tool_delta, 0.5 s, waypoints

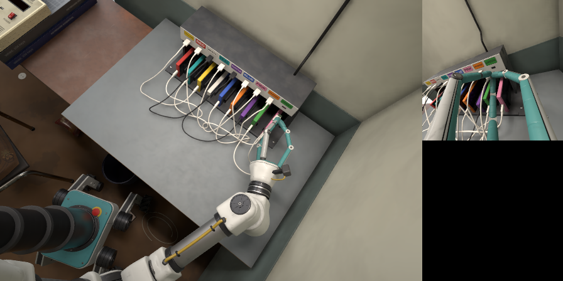R 256 692 286, 34 11 93, 51 81 -28, 2, tips 0 -9 199, 3 2 197, -8 6 199. Base. Camera 841, 8 95 31, 100 -8 0

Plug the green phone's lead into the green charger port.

R501524430437499470498t500507498i497498499m508491496 B500500500
